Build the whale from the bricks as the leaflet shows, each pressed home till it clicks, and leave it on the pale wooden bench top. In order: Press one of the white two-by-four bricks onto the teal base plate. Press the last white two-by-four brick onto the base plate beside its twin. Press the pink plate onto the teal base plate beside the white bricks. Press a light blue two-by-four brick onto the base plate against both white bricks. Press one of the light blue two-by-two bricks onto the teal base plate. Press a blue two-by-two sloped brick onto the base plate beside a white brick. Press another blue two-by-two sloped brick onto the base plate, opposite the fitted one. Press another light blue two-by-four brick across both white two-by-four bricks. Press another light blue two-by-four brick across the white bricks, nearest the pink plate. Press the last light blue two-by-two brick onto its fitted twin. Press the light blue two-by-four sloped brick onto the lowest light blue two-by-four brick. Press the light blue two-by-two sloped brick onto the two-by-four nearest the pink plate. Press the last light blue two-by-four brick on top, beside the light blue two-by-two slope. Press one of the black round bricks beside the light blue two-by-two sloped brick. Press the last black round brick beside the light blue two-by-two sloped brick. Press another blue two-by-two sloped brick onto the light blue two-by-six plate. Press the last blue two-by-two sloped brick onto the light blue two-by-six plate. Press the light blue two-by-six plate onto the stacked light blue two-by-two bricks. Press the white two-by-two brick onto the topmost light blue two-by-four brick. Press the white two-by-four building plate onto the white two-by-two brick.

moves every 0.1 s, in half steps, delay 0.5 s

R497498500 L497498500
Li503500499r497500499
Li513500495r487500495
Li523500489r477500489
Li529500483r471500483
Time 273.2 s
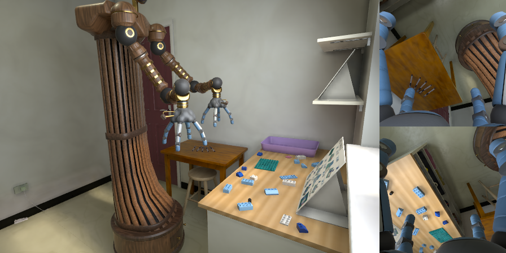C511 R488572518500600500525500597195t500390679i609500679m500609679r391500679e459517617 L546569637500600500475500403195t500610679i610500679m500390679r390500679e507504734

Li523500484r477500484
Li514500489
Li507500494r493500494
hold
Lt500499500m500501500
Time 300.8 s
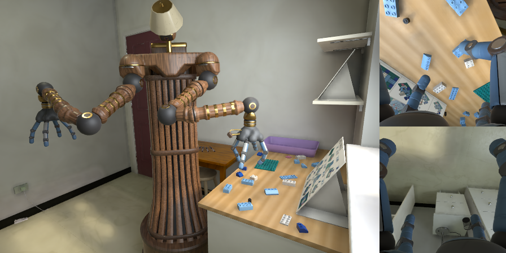C511 R298569548500600500526500404195t500390679i609500679m500609679r391500679e378539499 L577600511500600501413499550085t500552679i646500658m500448679r354500658e474538520

L607548523e603530490
L604546523e598526497
L592542522e588522501
L578538519497500498500e573520505
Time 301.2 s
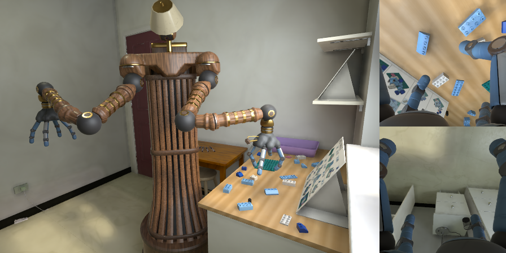C511 R298569549500600500526500404195t500390679i609500679m500609679r391500679e378539499 L600611516499600501413499550085t500552679i646500658m500448679r354500658e498545513

L555530512e550516506
L534522507e528510505
L515510503
L503502502
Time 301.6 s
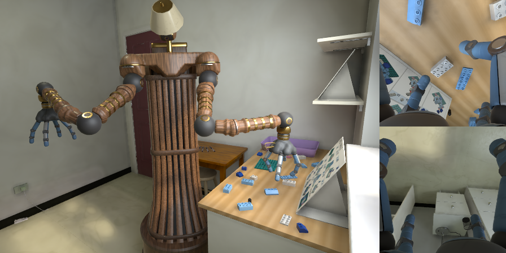C511 R298569548500600500526500404195t500390679i609500679m500609679r391500679e378539499 L622621521499600501413499550085t500552679i646500658m500448679r354500658e520551511

hold
hold
hold
hold
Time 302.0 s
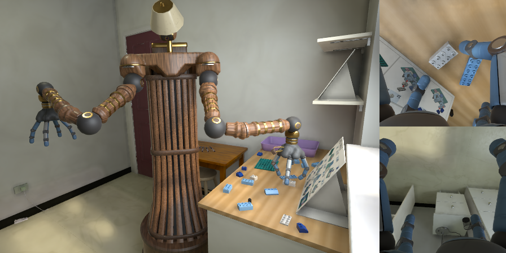C511 R298569549500600500526500404195t500390679i609500679m500609679r391500679e378539499 L631626523499600500413500550085t500552679i646500658m500448679r354500658e528553512

hold
L500502500
hold
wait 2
L502512501
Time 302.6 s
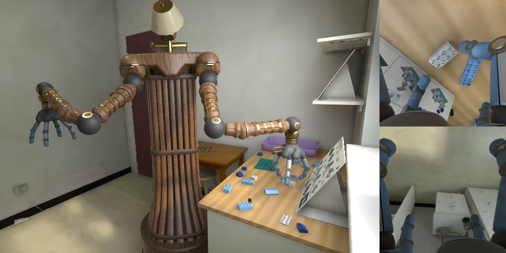C511 R298569549500600500526500404195t500390679i609500679m500609679r391500679e378539499 L631626523500600500413500550085t500552679i646500658m500448679r354500658e528553512

L502524501500502500500
L502530501
L502528501
L502520501500500500500
L502512501
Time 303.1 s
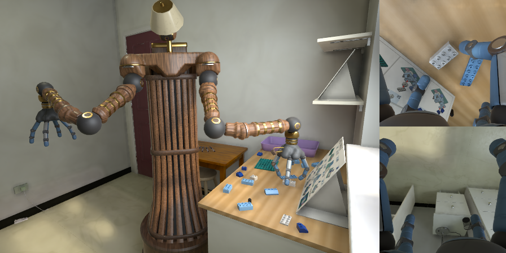C511 R298569549500600500526500404195t500390679i609500679m500609679r391500679e378539499 L631626522500600500413500550085t500552679i646500658m500448679r354500658e528554512

L500510503
L500510503
L500510500
L502510501
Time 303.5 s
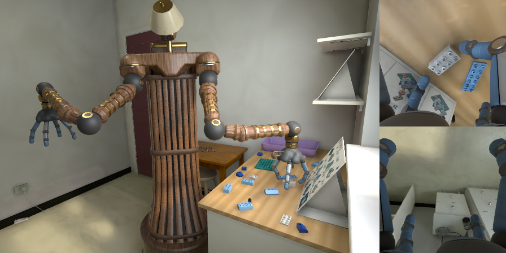C511 R298569549500600500526500404195t500390679i609500679m500609679r391500679e378539499 L631633522500600500414500551085t500552679i646500658m500448679r354500658e528556514

L500506503
hold
hold
hold
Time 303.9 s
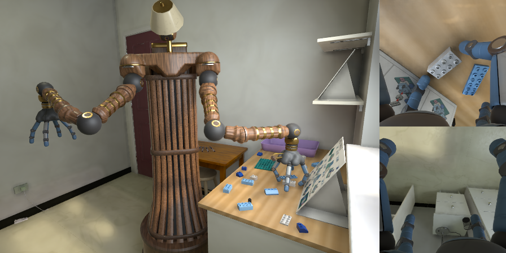C511 R298569549500600500526500404195t500390679i609500679m500609679r391500679e378539499 L631635522500600500414500551085t500552679i646500658m500448679r354500658e528557515

hold
L500502503
L500500503
L500498503
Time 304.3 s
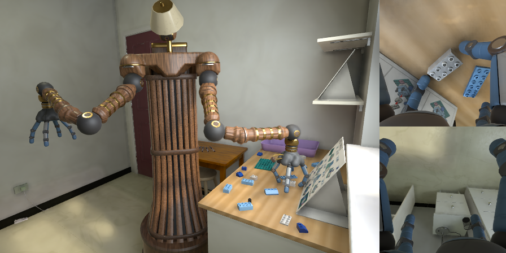C511 R298569549500600500526500404195t500390679i609500679m500609679r391500679e378539499 L631636522500600500414500551085t500552679i646500658m500448679r354500658e528558515

L502496501
Lt500496500m500505500
hold
Lt500496500m500505500
Lt500496500m500505498
Lt500496499m500505497
Lt500496497m500504496
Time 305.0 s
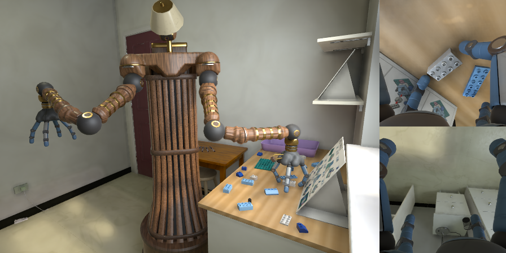C511 R298569549500600500526500404195t500390679i609500679m500609679r391500679e378539499 L631635522500600500414500551084t500552679i646500658m500448679r354500658e528558515

Lt500494493m500506493
Lt500495493m500505493
Lt500495494m500505494
Lt500497498m500501500
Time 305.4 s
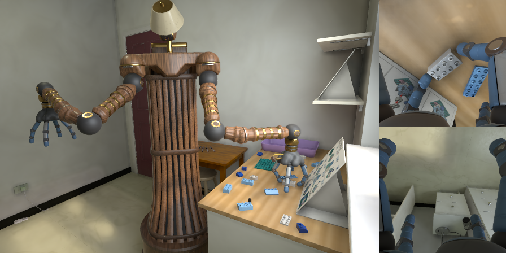C511 R298569549500600500526500404195t500390679i609500679m500609679r391500679e378539499 L631635522500600500414500551071t500546678i646500658m500455677r354500658e528558515

Lt500499501i499500501r502500501
Li498500502r503500502
L500498503i497500502r504500503
L500492503t500498499m500503499r503500503e502492494
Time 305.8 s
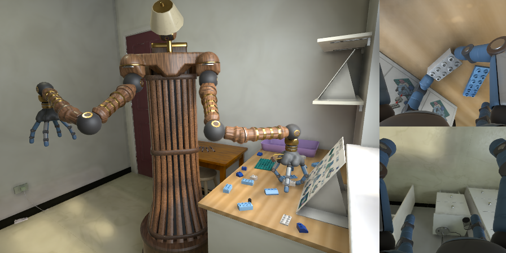C511 R298569549500600500526500404195t500390679i609500679m500609679r391500679e378539499 L631635522500600500414500551061t500541671i646500658m500460670r354500658e528558515

L502484501i499500501m500503498r503500503e501488491
L502476501i497500502
L502480501t500499499
L502490501i497500502m500502499
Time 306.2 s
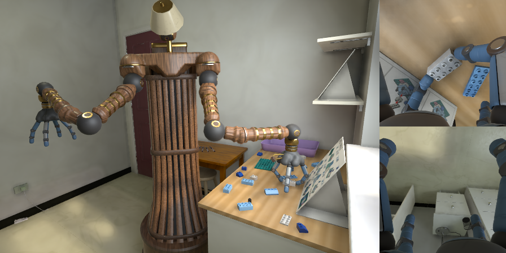C511 R298569549500600500526500404195t500390679i609500679m500609679r391500679e378539499 L631635522500600500414500551062t500541672i644500660m500459672r357500660e528558515

hold
hold
hold
L500490503t500494497i499500501m500508497r501500501
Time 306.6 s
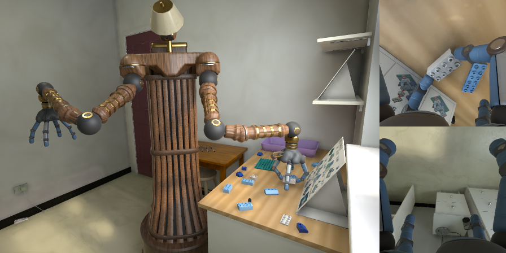C511 R298569549500600500526500404195t500390679i609500679m500609679r391500679e378539499 L631631522500600500414500551061t500540672i640500662m500460671r360500662e528555513

L501480506500498500500t500487494i495500504m500518492r504500503
L499476514500490500500t500480490i492500505m500527486r507500505
L499478529500480500500t500480489i492500506m500528484r508500506
L498484550500466500500i492500505r508500505
L495492568502454501500i492500505r508500505e510484490
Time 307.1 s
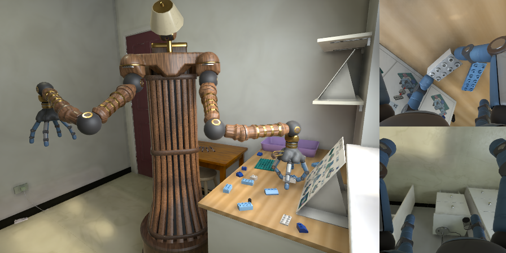C511 R298569549500600500526500404195t500390679i609500679m500609679r391500679e378539499 L631631522500600500414500551061t500541672i640500662m500460671r360500663e528555513

L494498584502442501500i492500505r508500505e515482489
L496504595502434501500i492500505r508500505e521484491
L494508601502432501500i491500504r508500504e529486494
L492510600502432501500e535488496
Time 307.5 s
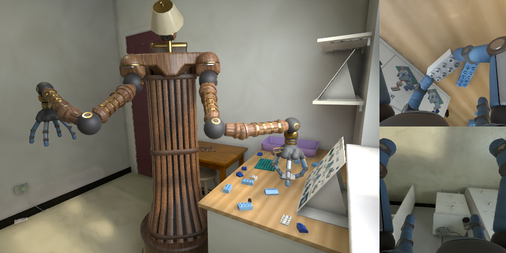C511 R298569548500600500526500404195t500390679i609500679m500609679r391500679e378539499 L630626527500600500409500541057t500538671i632500668m500462670r367500668e528553512

L494512601503432500500i495500502e542488496
L495514600502432501500i498500501r504500502
L494514597502432501500
L493514596503434502500
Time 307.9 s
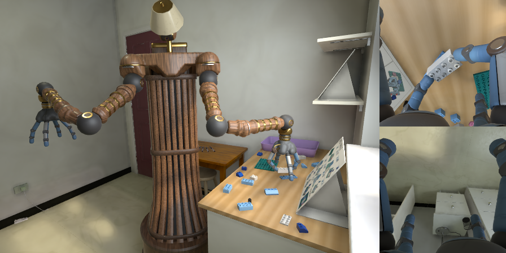C511 R298569549500600500526500404195t500390679i609500679m500609679r391500679e378539499 L629626548500600500401500489057t500538670i621500675m500462670r378500674e533549510

L494514584503444502500
L495512568502454501500
L499508546501468498500
L499506529501482498500e519492501
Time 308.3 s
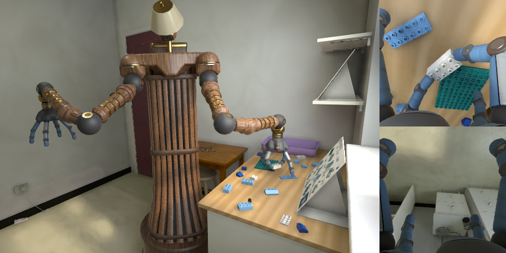C511 R298569549500600500526500404195t500390679i609500679m500609679r391500679e378539499 L628629568499600501416500445057t500538670i616500676m500462670r382500676e545547510

L498504513502492501500e508494499
hold
hold
hold
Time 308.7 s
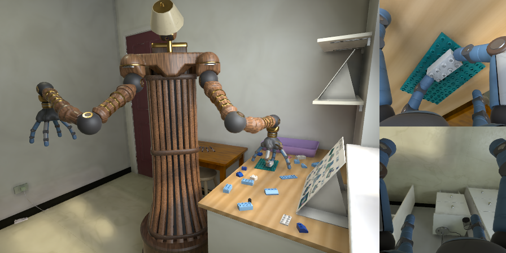C511 R298569549500600500526500404195t500390679i609500679m500609679r391500679e378539499 L626632585498600501447500415057t500538670i616500677m500462670r384500677e556547512

L505504504
L506508505
L504508505
L502506504
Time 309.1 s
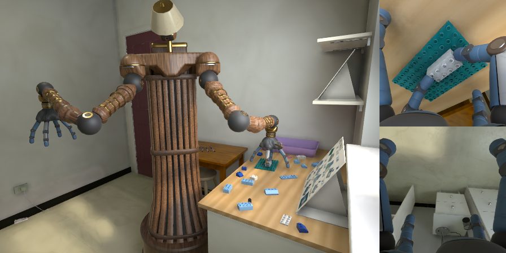C511 R298569548500600500526500404195t500390679i609500679m500609679r391500679e378540499 L626632587498600502450500413057t500538670i616500677m500462670r384500677e557546512

L502508501
L500510500
L499514502
L499518502
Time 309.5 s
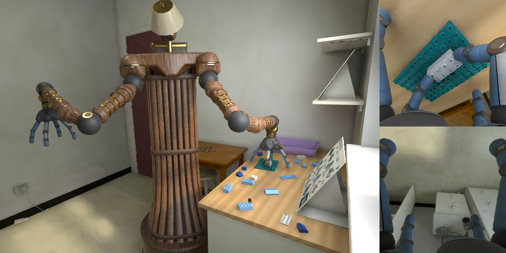C511 R298569549500600500526500404195t500390679i609500679m500609679r391500679e378540499 L627634587497600502450500413057t500538670i616500677m500462670r384500677e558547513

L500520500
L500520500
L500520503
hold
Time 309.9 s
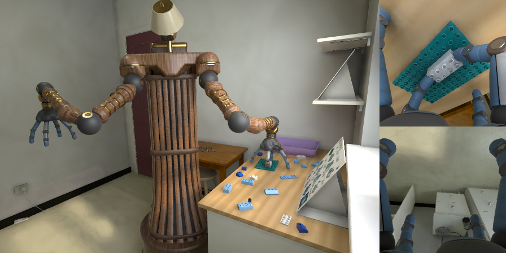C511 R298569549500600500526500404195t500390679i609500679m500609679r391500679e378539499 L627635587498600502450500413057t500538670i616500677m500462669r384500677e558547513

hold
L499510502t500485493m500521491
L499504502t500495498m500508498
L500500500t500500501m500500501
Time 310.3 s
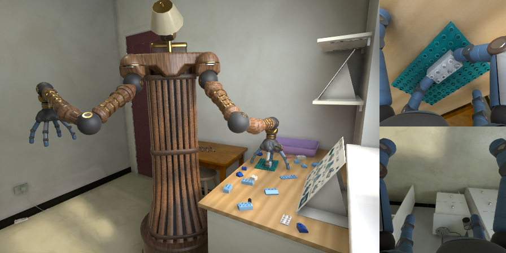C511 R298569549500600500526500404195t500390679i609500679m500609679r391500679e378540499 L627636587498600502450500414057t500538669i616500677m500461668r384500677e558548513

L500496500t500500501m500499502
L499492502t500500501m500499503
L500488503t500501503m500499504
L500482503t500504507i505500498m500496508r494500497
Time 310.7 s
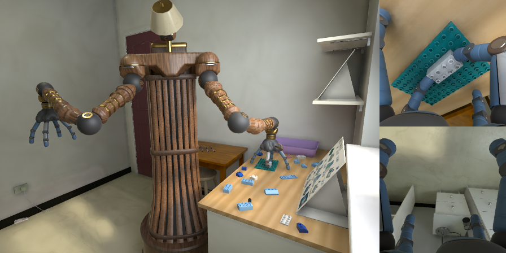C511 R298569549500600500526500404195t500390679i609500679m500609679r391500679e378540499 L627636587498600502450500414057t500538669i616500677m500462668r384500677e558548513

L502476501t500507509i517500491m500494509r483500491
L503470502t500505505i520500488m500496505r481500489
L508464506498504499500i519500488r484500489
L521464515498514499500i514500490r488500491
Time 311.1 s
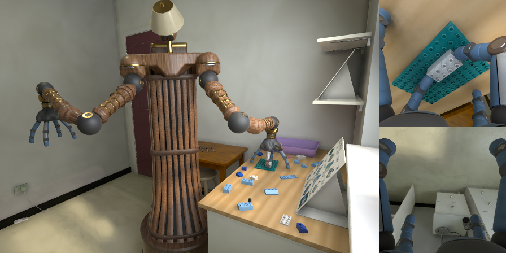C511 R298569548500600500526500404195t500390679i609500679m500609679r391500679e378540499 L627634587498600502450500414062t500540671i616500677m500459671r384500677e558547513

L540464526500526500500t500496496i511500491m500504496r488500490e538502515
L565466539500538500500t500494493m500506493
L585468549498550499500t500495493
L597470560498560499500t500496494m500504494
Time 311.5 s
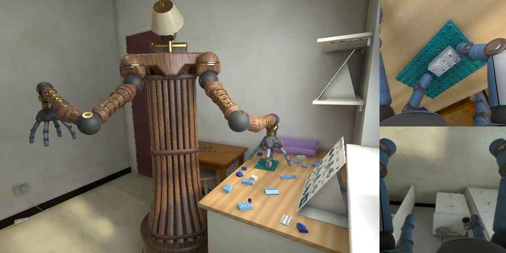C511 R298569549500600500526500404195t500390679i609500679m500609679r391500679e378539499 L627628587498600502449500414074t500547680i632500668m500453679r368500669e559545512

L604472565498564499500t500496494m500504494e591522568
L607478564498566499500t500495497i498500502m500506497r501500502e591516573
L607484564498566499500t500499499i500500501m500501498r499500500e586512576
L607492564500564497500t500498501m500503499r500500501e580508580
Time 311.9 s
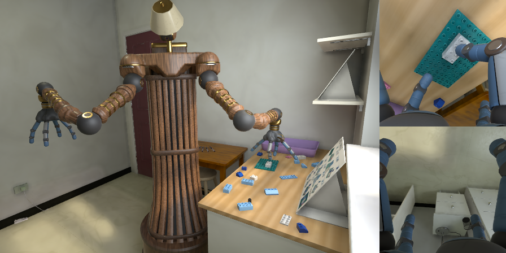C511 R298569548500600500526500404195t500390679i609500679m500609679r391500679e378539499 L638620593499600502430500428063t500542674i645500658m500459674r355500658e571549519

L603500562498562496500t500495498i494500505m500509495r505500504e573504580
L588516553498556496500t500500498i500500499m500498500r501500500e558506574
L570528543498544496500i501500499m500497500r498500498e542508562
L548538529498530496500e523512544
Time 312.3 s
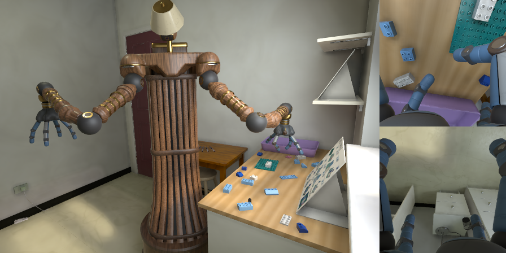C511 R298569549500600500526500404195t500390679i609500679m500609679r391500679e378539499 L661615607498600501404499470053t500536668i645500658m500464668r354500658e592553536

L530544517501518496500e507514527
L514542508501508496500m500499500
L502534501
L497520500
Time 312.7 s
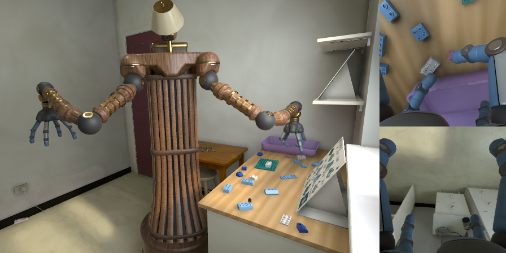C511 R299569549500600500526500404195t500390679i609500679m500609679r391500679e378539499 L684618620498600500402498519050t500535667i644500659m500466667r356500659e607553553

hold
hold
hold
hold
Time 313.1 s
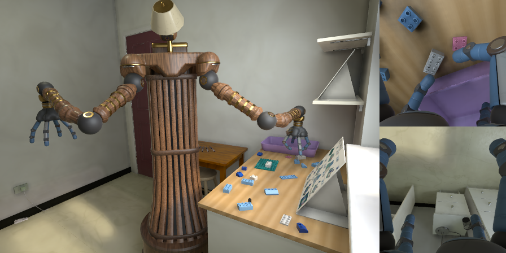C511 R299569549500600500526500404195t500390679i609500679m500609679r391500679e379539499 L688626623499600500404499527053t500537667i646500658m500464667r354500657e608556558

hold
L497496500
hold
hold
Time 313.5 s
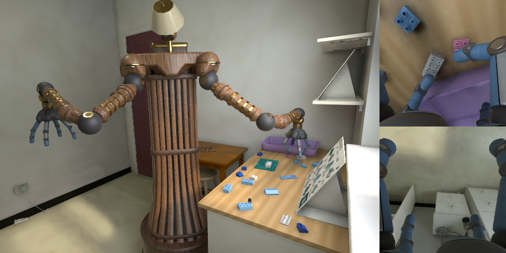C511 R299569549500600500526500404195t500390679i609500679m500609679r391500679e379539499 L688627622500600500404500527054t500537667i646500658m500463667r354500657e608557557

hold
L498522503
L498544503
L498540503
L498520503
L498510503
L496510502499498502500
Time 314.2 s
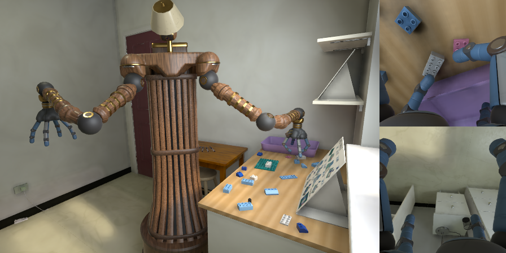C511 R299569549500600500526500404195t500390679i609500679m500609679r391500679e378539499 L688628622500600500404500527054t500537667i646500658m500463667r354500657e607558558

Lm499498503
hold
Lm499497504
hold
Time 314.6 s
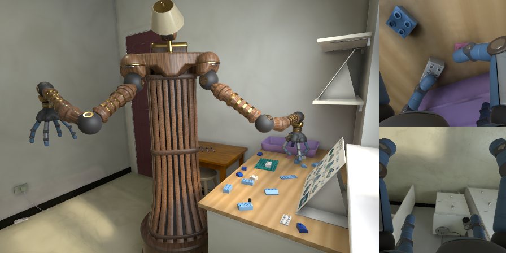C511 R298569549500600500526500404195t500390679i609500679m500609679r391500679e379539499 L688634622501600500404501527052t500537667i646500658m501465665r354500657e606560559

Lm499496505
L500506500
L508502496m499496505
L518502488m499495505
L530504479m499493506
L538504471e517480500
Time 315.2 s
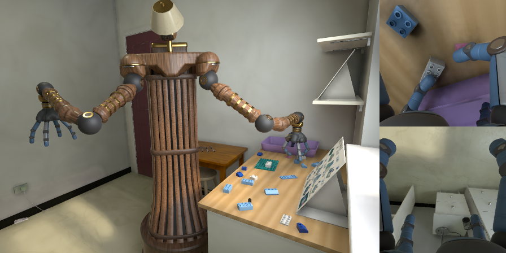C511 R298569549500600500526500404195t500390679i609500679m500609679r391500679e379539499 L688634622501600499403501526053t500537667i646500658m500465665r354500657e606560559

L545504468m501491505e520476502
L550504465m502490505
L549504466m502489505
L541504470m502489505
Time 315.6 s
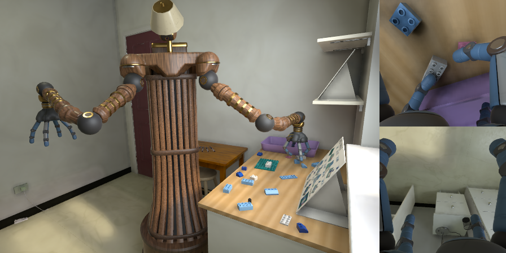C511 R298569549500600500526500404195t500390679i609500679m500609679r391500679e379539499 L692634620500600499403501526050t500537667i646500658m499467666r354500657e608558560

L534504477m502488505
L522506484m502489505
L513506489
L506504495m502489505
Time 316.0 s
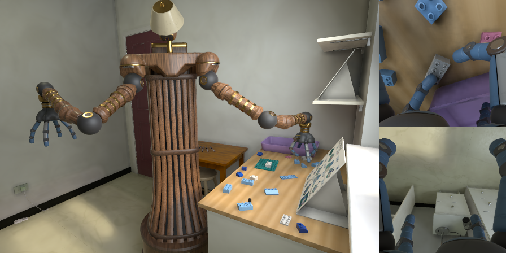C511 R298569548500600500526500404195t500390679i609500679m500609679r391500679e378539499 L701634613500600500403500526050t500537667i646500658m499467666r354500657e613553561

hold
hold
Lm501490505
L500504500
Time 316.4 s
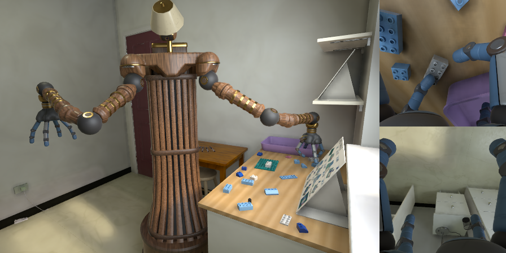C511 R298569549500600500526500404195t500390679i609500679m500609679r391500679e378539499 L707634608500600500403500526053t500537667i646500658m500464666r354500657e615551563

L500494500
L500484500
L502478501m500494503
L500472503500498500500m500503499
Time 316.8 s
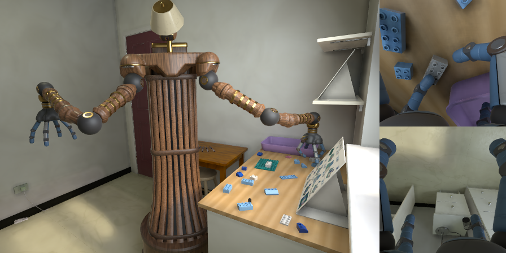C511 R298569549500600500526500404195t500390679i609500679m500609679r391500679e378540499 L708634608500600499403501526054t500537667i646500658m500463667r354500657e615551563

L506474502500488500500m499508496
L513480499500476500500t500502503m499504501e514476501
L521490498500466500500t500509512m499496509e520472507
L527496497500460500500t500508511
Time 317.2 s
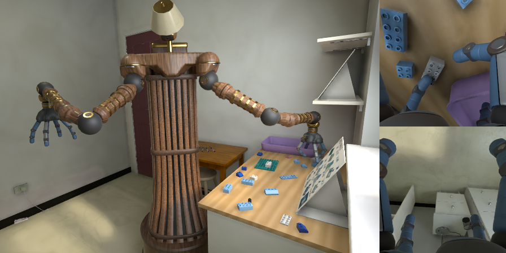C511 R299569549500600500526500404195t500390679i609500679m500609679r391500679e378540499 L708631608500600500403500526063t500537667i646500658m501454671r354500657e616550562

L521502498500466500500t500508508m500495506
L513502499500478500500t500503502
hold
L500498500
